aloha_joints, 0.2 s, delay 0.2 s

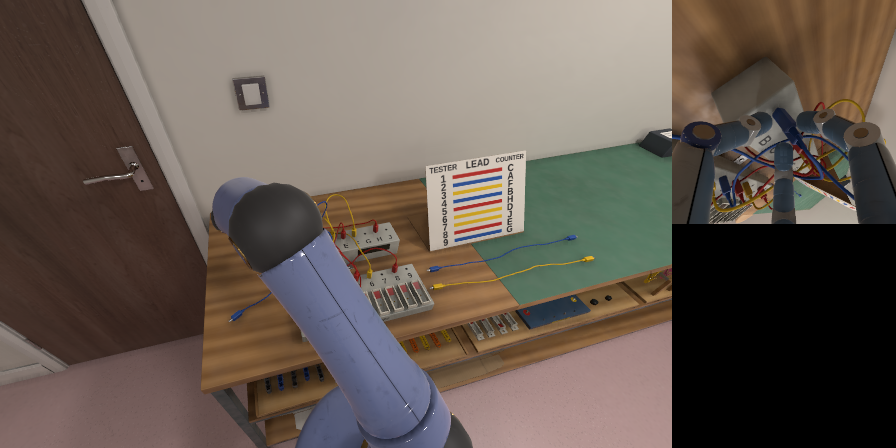R joints -36 37 -14 95 -38 47 106, 597 100 899, 36 -47 -80, 46 -66 59, 26, tips 0 -20 146, 18 11 147, -18 10 147. Torso joints 480. Base. Head -15 44. Camera 20 130 1509, 70 -19 -69, -26 -97 0
[-0.636, 0.654, -0.250, 1.655, -0.663, 0.824, 1.857, 0.18, 0.000, -0.020, 0.146, 0.018, 0.011, 0.147, -0.018, 0.010, 0.147, 0.480, 0.000, 0.000, 0.000, -0.263, 0.765]

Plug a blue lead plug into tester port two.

[-0.631, 0.552, -0.203, 1.618, -0.580, 0.948, 1.757, 0.18, 0.000, -0.021, 0.146, 0.018, 0.010, 0.147, -0.019, 0.011, 0.146, 0.480, 0.000, 0.000, 0.000, -0.262, 0.765]
